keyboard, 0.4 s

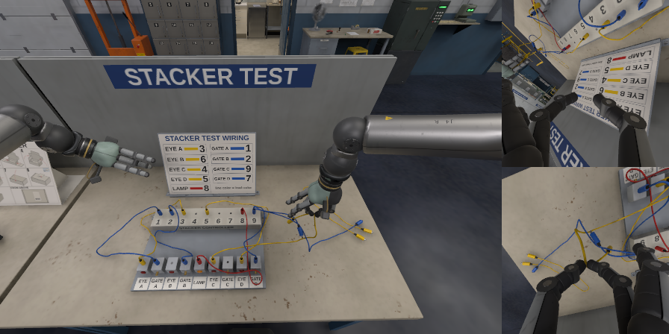R 210 556 341, -2 100 -1, -98 -1 20, 0, tips 0 -8 146, 23 78 145, 0 9 147, -23 88 141. L -363 475 478, 72 65 22, -62 49 61, 23, tips 0 21 145, 23 -102 129, 0 -19 147, -23 -99 133. Base. Head 0 45. Camera 789, 0 71 70, 100 0 0

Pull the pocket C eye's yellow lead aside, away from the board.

R> d6 f7 w14 e15
